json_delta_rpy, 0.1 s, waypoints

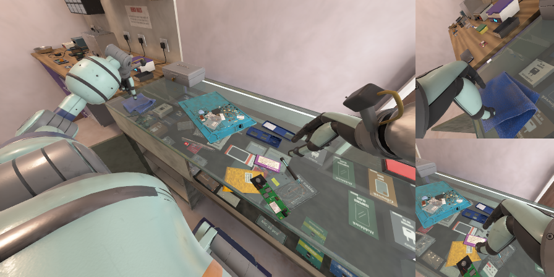R 409 15 163, -7 41 -91, 99 10 -3, 20, tips 15 22 125, 15 72 126, 6 43 74, -10 41 66. L 391 740 68, -1 2 -100, -15 -99 -1, 31, tips 15 -15 124, 15 -79 125, 7 -43 74, -10 -40 66. Camera 112 49 413, 55 42 -72, 60 -80 -1

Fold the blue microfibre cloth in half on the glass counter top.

{"right": {"position": {"x": -4.5, "y": 71.3, "z": -10.6}, "rotation": {"roll": 5.2, "pitch": 0.1, "yaw": 0.9}, "thumb": {"thumb_x": -0.1, "thumb_y": 0.1, "thumb_z": 0.0}, "index": {"index_x": -0.2, "index_y": 0.6, "index_z": 0.0}, "middle": {"middle_x": 0.0, "middle_y": 0.0, "middle_z": -0.5}, "ring": {"ring_x": 0.0, "ring_y": -0.1, "ring_z": -0.3}}, "left": {"position": {"x": 0.4, "y": 0.4, "z": -28.4}, "rotation": {"roll": -1.0, "pitch": 0.2, "yaw": 1.8}, "thumb": {"thumb_x": 0.1, "thumb_y": 0.2, "thumb_z": 0.0}, "index": {"index_x": 0.0, "index_y": -0.2, "index_z": 0.0}, "middle": {"middle_x": 0.0, "middle_y": 0.1, "middle_z": 0.0}, "ring": {"ring_x": 0.0, "ring_y": 0.0, "ring_z": 0.1}}}
